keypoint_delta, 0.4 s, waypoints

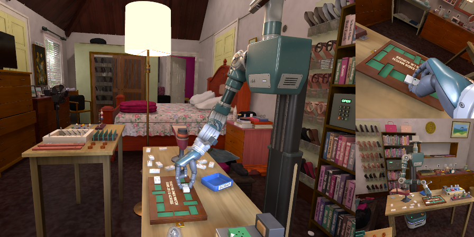R 42 386 739, 4 96 -28, -98 -1 -18, 10, tips 15 30 124, 15 64 125, 7 44 65, -10 42 58, -22 41 52. Base. Camera 1217, 1 17 99, 100 -3 0

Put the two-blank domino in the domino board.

R500500500504500501495500499t500497500i500503500m500500500r500500500l501499501 B500500500
